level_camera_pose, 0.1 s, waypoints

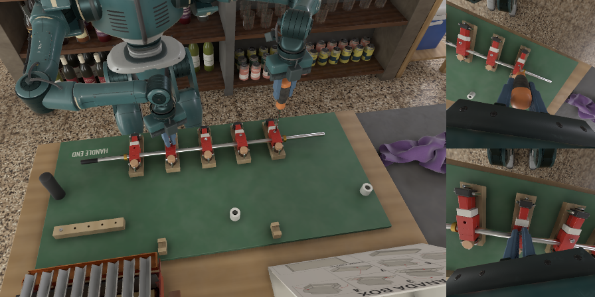R -161 763 625, 0 100 0, 85 0 53, 8. L 168 613 679, 0 100 0, 96 0 29, 29. Base. Camera 1655, 0 79 62, 100 0 0
R460691406500600500585500553008 L542653420500600500596500529029 B500500500

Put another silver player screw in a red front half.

R459691406500600500598500481000 L541654420501600500556500583000
